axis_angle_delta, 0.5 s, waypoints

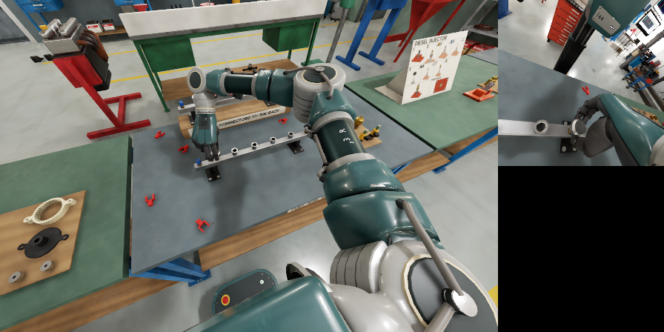R 526 -64 110, 0 -2 -100, -91 41 -1, 26, tips 15 25 124, 24 65 125, 6 66 125, -10 40 59, -21 40 54. Base. Camera 124 -30 552, 55 -22 -80, -37 -93 0

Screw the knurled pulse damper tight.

position: -0.2 0.2 -0.3; rotation: 0.01 -0.01 -1.00 64.3; gripper: 1.1; thumb: 0.3 2.8 -1.0; index: -0.2 -1.4 -0.5; middle: 0.0 -1.2 -0.5; ring: 0.0 0.2 -0.3; little: 0.0 0.1 -0.2
base: 0.0 0.0 0.0
